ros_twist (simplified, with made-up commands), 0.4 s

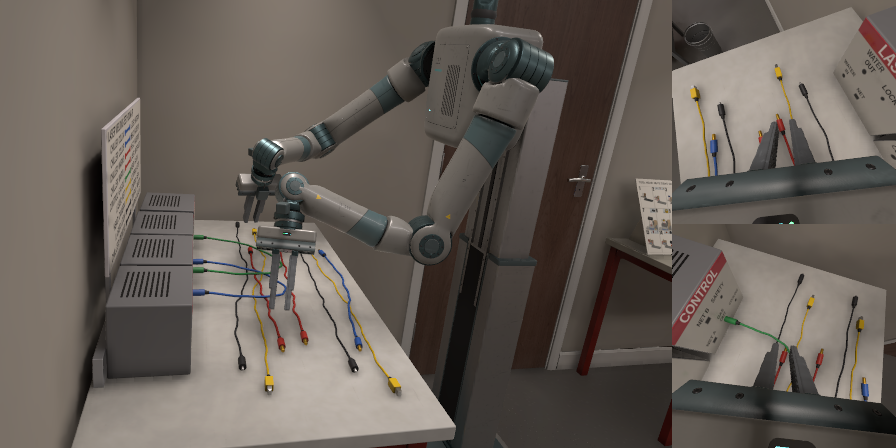R 583 -262 120, 9 -49 -87, -98 -18 0, 20. L 569 276 92, 12 48 -87, 97 -22 1, 21. Base. Camera 754 1286 598, -26 -92 -29, -96 24 11

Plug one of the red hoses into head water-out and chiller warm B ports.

right_twist: {linear: {x: -0.006, y: 0.005, z: -0.123}, angular: {x: 0.00, y: 0.01, z: -0.34}}
right_gripper: {position: 0.020}
left_twist: {linear: {x: -0.007, y: 0.013, z: -0.058}, angular: {x: -0.01, y: 0.01, z: 0.35}}
left_gripper: {position: 0.021}
cmd_vel: {linear: {x: 0.000, y: 0.000}, angular: {z: 0.000}}
